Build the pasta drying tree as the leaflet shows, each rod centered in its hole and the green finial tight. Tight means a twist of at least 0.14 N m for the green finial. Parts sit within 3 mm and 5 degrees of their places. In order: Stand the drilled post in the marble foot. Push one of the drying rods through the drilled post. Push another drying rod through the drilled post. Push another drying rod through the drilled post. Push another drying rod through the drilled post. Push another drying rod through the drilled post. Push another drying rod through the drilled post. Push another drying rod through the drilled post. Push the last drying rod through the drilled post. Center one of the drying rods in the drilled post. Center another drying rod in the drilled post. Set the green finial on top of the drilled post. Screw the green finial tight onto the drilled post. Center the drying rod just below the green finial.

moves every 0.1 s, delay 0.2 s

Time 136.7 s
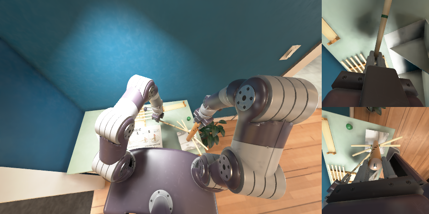C556 R554657319500600500551500414037e549543278 L492696348501600500459500409011e478577320

L534499484
L538499482
L539500481
L539500482
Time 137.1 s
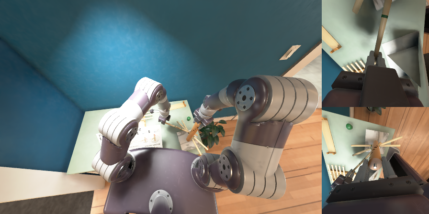C556 R554657319500600500551500414037e549543278 L506696342500600500459500409011e486577316

L539499482
L533499484
L525500488500501499500
R499499499500503500500 L514500496500503500500
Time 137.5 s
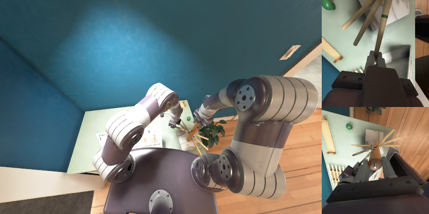C556 R554657319500600500551500414037e549543278 L523696334500600500459500409011e496579310

R499499499500505500500 L505500503500505500500
R498499499500507500500 L503499506500507500500
R498499499500509500500 L503499507500508500500
R499499499500511500500 L505499509501509499500
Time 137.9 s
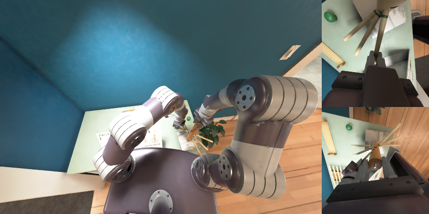C556 R554657319500600500549500413037e549543279 L528696333501600500455500411011e500580308

R499499498500512500500 L507499511501512499500
R499499498500514500500 L508499512501514499500
R498499498500515501500 L510499513501516499500
R498499498500515501500 L511499513501516499500
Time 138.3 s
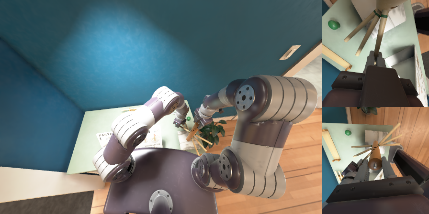C556 R554657319501600500532500405037e549543279 L531696337500600499441499419011e501582309

R498499499500514501500 L511499512501515499500
R498499499500510500500 L508499509501511499500
R498499498501506500500 L505499505501507499500
R498499498501500500500 L501499502501502499500
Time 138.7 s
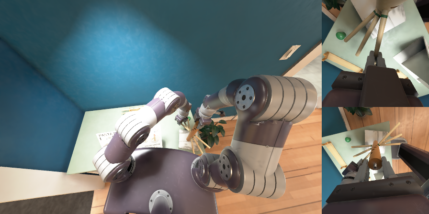C556 R554657319500600500511500401037e549543279 L536697342500600499425499434011e502586311

R498499498500496500500 L498499499501498499500
L497499499501498500500
R499499499500497500500 L498499499501499500500
R499499499
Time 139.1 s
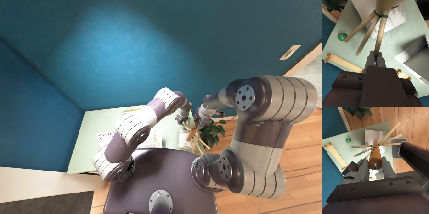C556 R554657319500600500509500400037e549543279 L536697342501600499425500434011e503587312

hold
R499499498500499500510 L499499500501500500512
hold
hold
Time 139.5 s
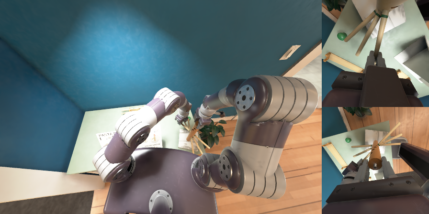C556 R554657319500600500510500401038e549543278 L536697342501600499425500434011e502586311

hold
L499497499
L499489499
L498480499
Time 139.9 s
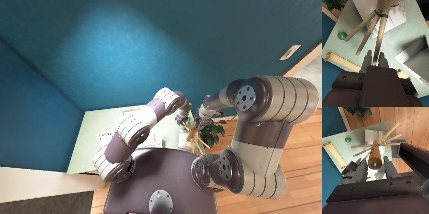C556 R554657318500600500511500401047e549543278 L536696342501600500425500434023e502586311

L490474500500499500500
R498499499500498500500 L479473502499497500500
R498499500500491500500 L464478505499494500500
R499499500500483500500 L451487507500490501500
